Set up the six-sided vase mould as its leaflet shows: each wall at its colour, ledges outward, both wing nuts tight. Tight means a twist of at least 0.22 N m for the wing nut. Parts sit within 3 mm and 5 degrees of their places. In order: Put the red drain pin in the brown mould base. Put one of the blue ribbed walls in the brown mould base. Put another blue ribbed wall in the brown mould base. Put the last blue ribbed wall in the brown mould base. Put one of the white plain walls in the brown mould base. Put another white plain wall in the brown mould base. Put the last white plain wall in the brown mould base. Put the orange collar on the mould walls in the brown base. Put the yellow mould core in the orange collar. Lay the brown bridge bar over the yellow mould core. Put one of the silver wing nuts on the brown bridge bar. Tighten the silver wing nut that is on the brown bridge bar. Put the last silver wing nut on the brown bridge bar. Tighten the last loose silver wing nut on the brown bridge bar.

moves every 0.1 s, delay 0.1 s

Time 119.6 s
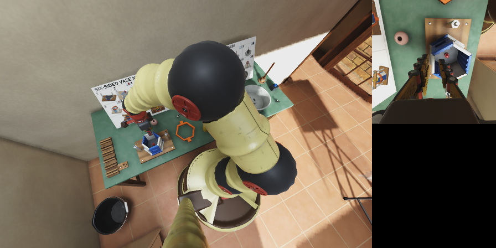C565 R451682327499600500551500414028e512537286

R549494514500481499540
R550499514500479499540
R550503514501478499540
R550506513501477499540
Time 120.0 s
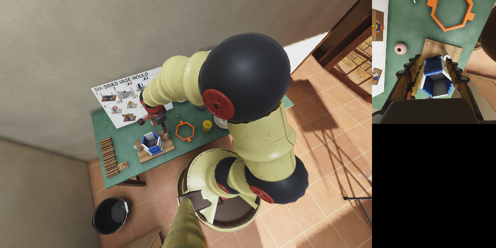C565 R470681332499600500573500431062e521534284

R549511513501477499540
R548515513501477499540
R545521512501478499540
R542527511501478499540
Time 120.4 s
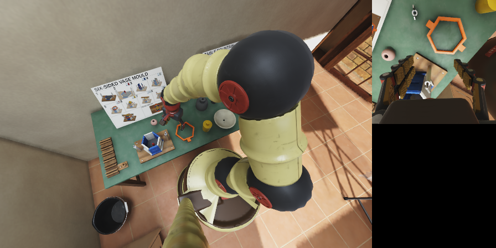C565 R488687338499600500590501457098e526534287

R535535509501480499534
R527541507501481499500
R518546504501484499500
R511546502501488499500
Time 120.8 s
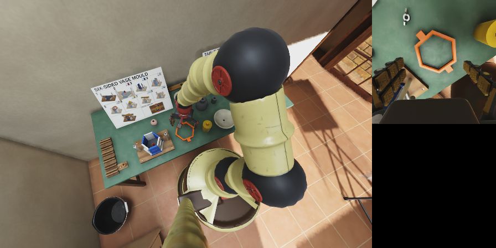C565 R499703341499600499598501482131e523541298

R505538500501493499500
R503528499
R501514499
R502505498
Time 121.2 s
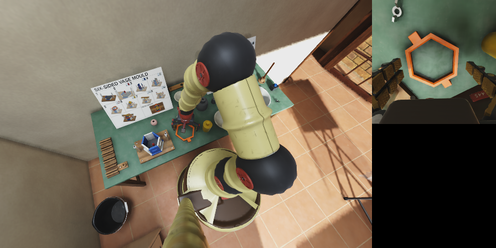C565 R500715340500600499599500488132e519549307

hold
hold
hold
R498506498
